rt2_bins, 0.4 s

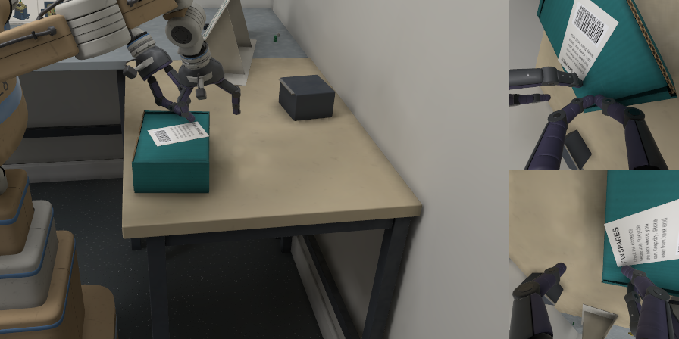R 526 -4 101, 26 28 -93, -96 16 -22, 85, tips 0 -51 146, 0 51 147. L 459 46 90, 50 -36 -79, -64 46 -62, 0, tips 0 8 145, 0 -6 146. Base. Camera 408 -1116 636, 16 84 -52, 99 -16 5

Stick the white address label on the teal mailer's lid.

0 128 128 128 128 128 128 83 128 128 128 128 128 128 128 128 125 128 128 128 255 128 127 127 128 131 127 128 128 128
